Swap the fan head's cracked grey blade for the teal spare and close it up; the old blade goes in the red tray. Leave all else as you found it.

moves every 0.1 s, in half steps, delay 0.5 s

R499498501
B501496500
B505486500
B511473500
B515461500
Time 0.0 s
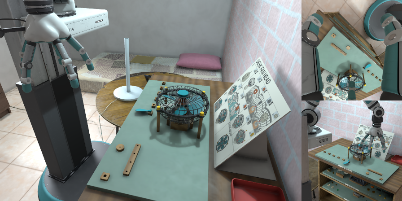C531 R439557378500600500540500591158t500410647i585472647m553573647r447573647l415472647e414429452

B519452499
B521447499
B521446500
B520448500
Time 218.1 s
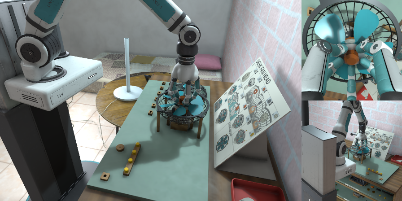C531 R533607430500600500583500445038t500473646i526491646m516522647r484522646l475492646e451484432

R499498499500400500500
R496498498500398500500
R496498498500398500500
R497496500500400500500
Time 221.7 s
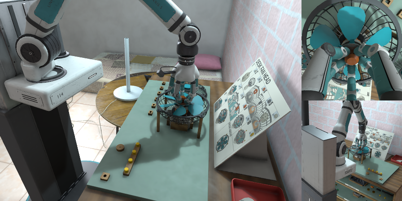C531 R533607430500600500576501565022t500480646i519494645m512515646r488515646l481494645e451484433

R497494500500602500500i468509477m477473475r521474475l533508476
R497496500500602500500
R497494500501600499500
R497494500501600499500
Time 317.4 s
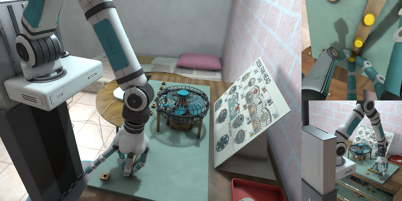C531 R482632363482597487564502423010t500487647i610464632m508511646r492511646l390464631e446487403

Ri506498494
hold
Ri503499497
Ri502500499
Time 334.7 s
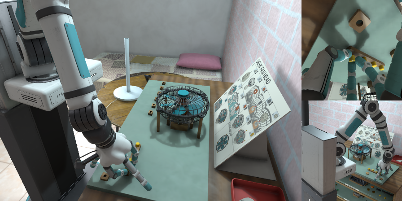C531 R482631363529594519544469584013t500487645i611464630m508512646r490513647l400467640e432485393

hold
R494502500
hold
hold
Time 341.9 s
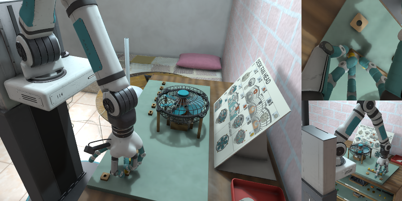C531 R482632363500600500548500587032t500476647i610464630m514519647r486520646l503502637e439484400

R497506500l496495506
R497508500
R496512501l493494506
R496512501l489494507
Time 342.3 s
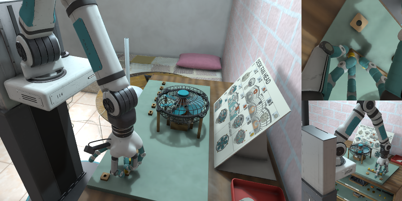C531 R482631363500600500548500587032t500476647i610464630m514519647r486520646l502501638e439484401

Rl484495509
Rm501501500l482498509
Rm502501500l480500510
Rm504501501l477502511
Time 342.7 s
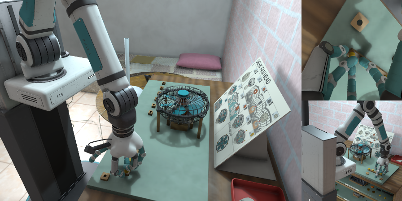C531 R482632363500600500548500587032t500476647i610464630m514519647r486520646l506501637e439485400

R499498501m505502502l476502513
R499480501l480500512
R499464499m500500501l488496510
R499460499m498499499l499492504
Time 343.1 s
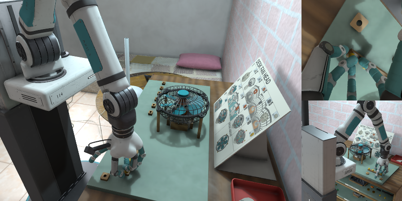C531 R482632363500600500548500587032t500476647i610464630m513519646r486520646l505499635e439485400

R497466500m497499499l512497495
R499482501l514500493
Rl511503493
hold
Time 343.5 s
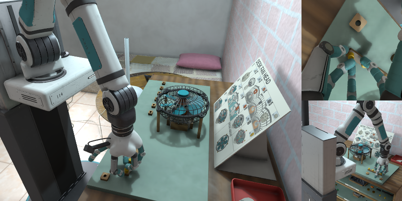C531 R482628363500600500548500587035t500476647i610464630m517521648r486520646l486503646e437483402

hold
Rl486495505
Rl489496502
Rl484495506
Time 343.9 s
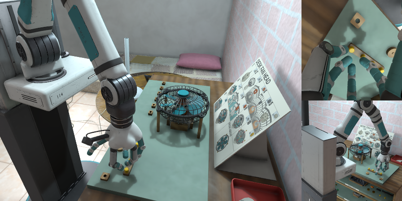C531 R482624363500600500548500587033t500476647i610464630m515520647r486520646l498499642e434481404

Rl475492510
Rl475492510
Rl474492507
Rl473491504
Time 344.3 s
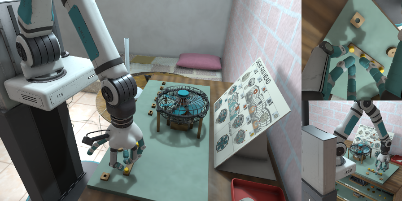C531 R482624363500600500548500587033t500476647i610464630m515520647r486520646l493498642e434481404

Rl473491502
Rl472491499
Rl472491496
Rl473491493
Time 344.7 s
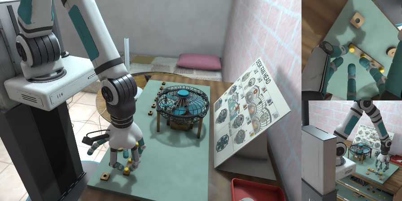C531 R482624363500600500548500587033t500476647i610464630m515520647r486520646l467489652e434481404

Rl474492491
R497496500500502500500t500502500i503499499m499498500r501499500l462488478
R497484500499514501500t500505500m497496500r502497500
R497474500497530503500m497496500
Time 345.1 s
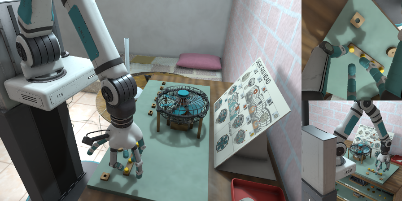C531 R482624363500600500548500587033t500476647i610464630m515520647r486520646l434479653e434481404

R499484501496554504500m497496500r503497500
R499498501494574505500t500505498i499500501m497496498r502497499l498499498
R497506500491582505500t500501500i500500499m499499500r500500501l499499499
R497506500490586504500r501499500
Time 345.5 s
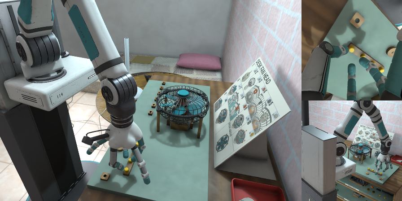C531 R482622363500600500552501585030t500478647i614463628m514519647r486519646l395466636e434480405

R499506501489586502500t500498501
R497506503487584504500r501499500
R496506501486584502500i502499498
R497506500484584501500
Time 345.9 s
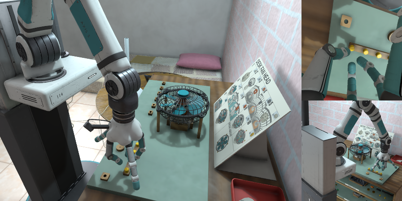C531 R482621363494600496591507541021t500483646i611464631m511515646r488516646l387463629e434480406

R497506500483584499500
R497506500482584498500i504499496
R499510501485570498500
R499518501487546498500
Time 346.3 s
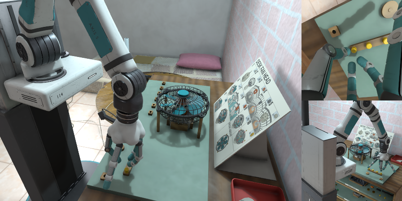C531 R481623363489599492598510485022t500481647i609465633m511515647r489516647l387463629e437481407

R497516500493524498500i502499498
hold
R497500500500502500500
Ri504499496
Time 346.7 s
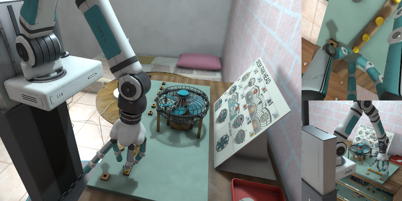C531 R481625363483598488572504431022t500481647i609465633m511515647r489515647l387463629e440483406

hold
R500508500
R504520499i502499498
R504524499
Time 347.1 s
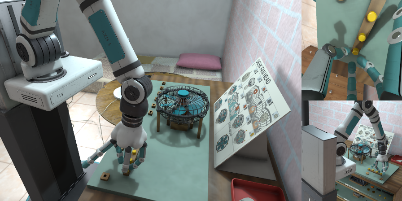C531 R481627363482597486564501423022t500481647i608465633m511515647r489515647l387463629e442484406

R503520500
R500512500
hold
Ri503500498
Ri501500499
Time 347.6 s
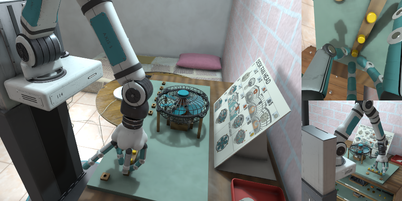C531 R482630363482597486564501423022t500481647i608465633m511515647r489515647l387463629e445486404

Ri506499494m499499500
Rt500504500i504499496m497496500r502497500
Rt500505500i503499497m497495500r503496500
Rt500505500m497495500r503496500
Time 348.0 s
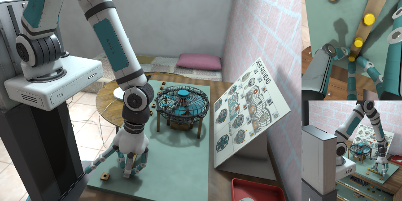C531 R482632363482598487564501423022t500481647i608464633m511515647r489515647l387463629e446487403

Rt500505500m499499499r503495500
Rt500505497i499500501m496495496r503496497l501501501
Ri497501503l503501503
Rt500507497i496502504m495492497r504495497l505502504
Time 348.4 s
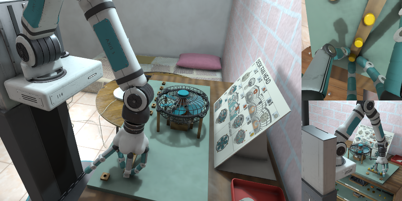C531 R482632363482597487564501423018t500483647i613464629m510514647r490514647l387463629e446487403

Rt500508496i495502505l505502504
Rt500509495i495502504r504495497
Rt500510494i497501503m495493496r504494496l503501503
Rt500511494i501500499m495492495l501500501
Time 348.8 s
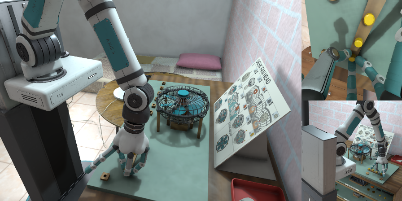C531 R482632363482597486564501423011t500487647i612463629m508512646r492511646l388463630e446487404

Ri503499497l495498495
Ri505498495
Ri506498494
Ri502499499
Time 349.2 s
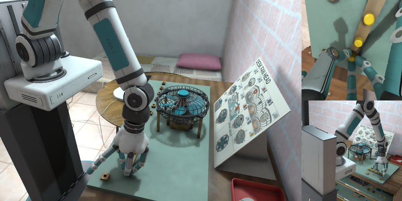C531 R482632363482597486564501424010t500487647i608465634m507510647r493510646l393465634e445487404

Ri499500501
Ri497501503
hold
hold
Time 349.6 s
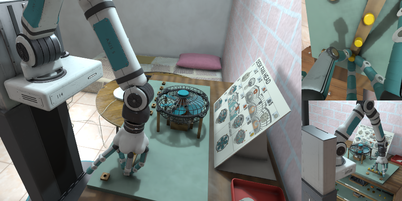C531 R482632363482597486564501423009t500487647i611464630m507510647r493509646l390464631e445487404

hold
R497484500
R499464501
R500436506500498500500
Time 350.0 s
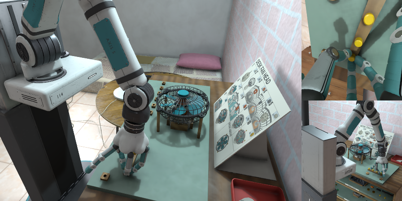C531 R482632363482597486564501423009t500487647i610464632m507510647r493509646l388464629e445487404

R503416516501490499500
R517424549504474499500
R530446581507456499500
R539460597506446497500
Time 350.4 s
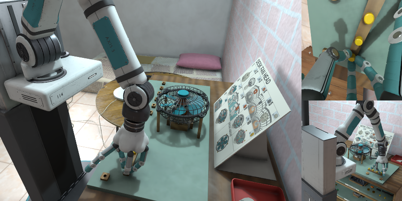C531 R482628363482597486564501423009t500487647i609465633m507510647r493510646l388464629e443485405

R540466601507444496500
R539468603507444496500
R537468601504444496500
R537468604503444497500
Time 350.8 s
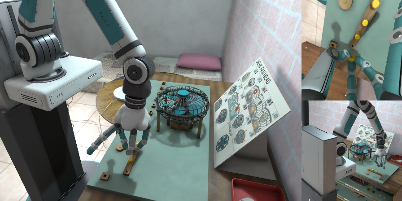C531 R487612376487598486581502442009t500487647i609465633m507510647r493510646l388464629e434477415

R539468603503444497500
R539468600503442497500
R539468600500442497500
R537468601499444496500
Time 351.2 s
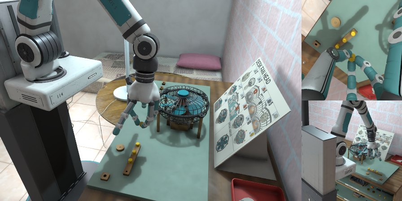C531 R496606396495599485597502476009t500487647i609465633m507510647r493510646l388464629e428473426

R539468603497444497500
R540468601497444497500
R539474600496444498500
R534500591494450497500
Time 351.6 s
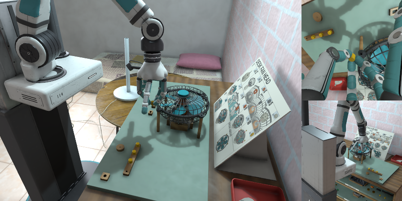C531 R506598422504599484597500526009t500487647i609465633m507510647r493510646l388464629e425472433

R529530577494458497500
R517546546499474499500
R505546517500490500500
R497528500
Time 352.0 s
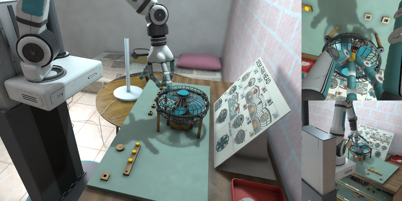C531 R514593442511598484580500560009t500487647i609465633m507510647r493510646l388464629e425472438

R496508498501500499500
hold
hold
R497508506
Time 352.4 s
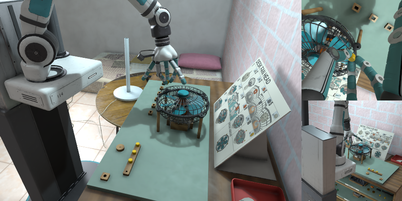C531 R519602454515597484566502575009t500487647i609465633m507510647r493510646l388464629e433475443

R495518512
R495516510
R496506501
R497502497
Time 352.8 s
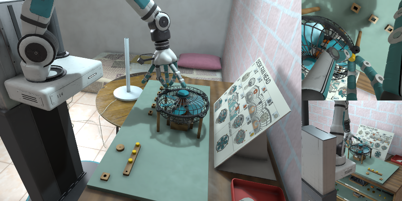C531 R519602454516597484566501575009t500487647i609465633m507510647r493510646l388464629e434475443

hold
R499502499500492500500
R500502497500484500500
R499502496501478499500
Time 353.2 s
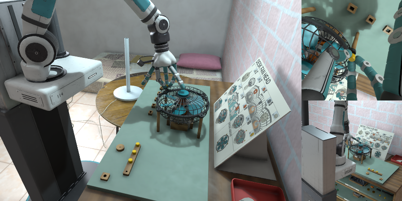C531 R518606456516597484566501575009t500487647i609465633m507510647r493510646l388464629e435476444

R499504496501476499500
R500504497500484500500
hold
hold
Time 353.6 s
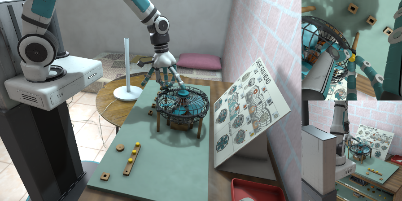C531 R518606455517597485561502579009t500487646i609465633m507510647r493510646l388464629e435476444

hold
R499508496500510500500
R499512496500520500500
R499516496500528500500
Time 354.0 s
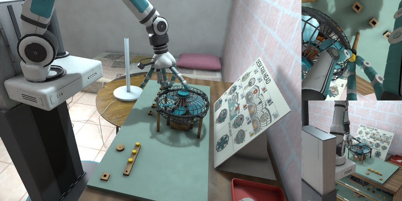C531 R518606455519597488552501586009t500488646i609465633m507510647r493510646l388464629e435476443

R500520494500534500500
R502518496500536500500
R500516497500536500500
R499516496500530500500
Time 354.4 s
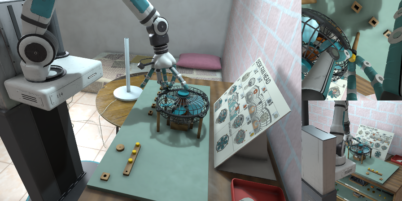C531 R519607455518597486558501582009t500488646i609465633m507511647r493510646l388464629e436476443

R499516496499518501500
R497518494500496503500
R499518493501476501500
R499520493501466501500
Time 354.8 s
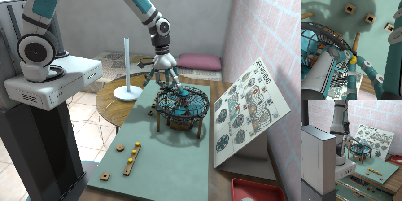C531 R519608455514597482577500564009t500489645i609465633m509511647r493510646l388464629e438478445

R500522494499466501500
R500524494500476500500
R500528494501486501500
hold
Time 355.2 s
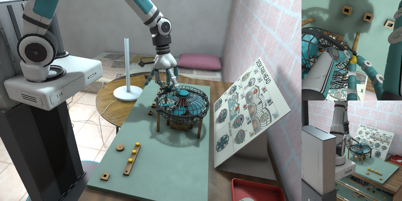C531 R519608455514597482576501565009t500489645i609465633m508512647r493510646l388463629e438478445

R503528494
R503528494501498501500
hold
hold
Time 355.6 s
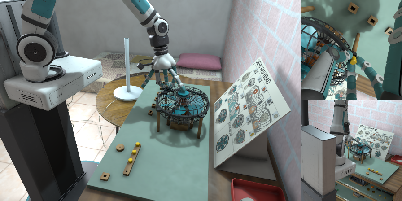C531 R518608455518597485563501578009t500490644i609465633m507513647r491510646l388463629e437477444

R502520496
R500512497
R499506499
R499500499
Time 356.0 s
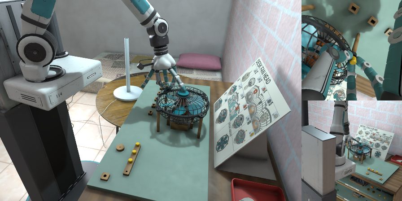C531 R518608455517597485562501578009t500490644i609465633m507513647r491510646l388463629e437477444

R497496497
R497494497
R497490500t500509495
R497488500r504494497
R497482500
